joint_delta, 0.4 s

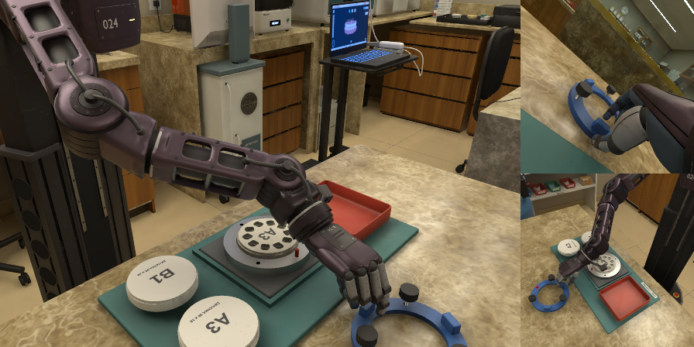R joints 47 26 -62 56 -4 -46 81, 670 -243 24, 32 -14 -94, 86 -37 35, 15, tips 13 20 105, 13 59 106, 6 36 62, -8 34 55, -18 33 50. Torso joints 780. Base. Camera 699 -678 427, -34 82 -45, 92 39 0

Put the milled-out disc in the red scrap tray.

R522543489594551437470535t500477500i500524500m500500500r500500500l500500499 T502 B500500500
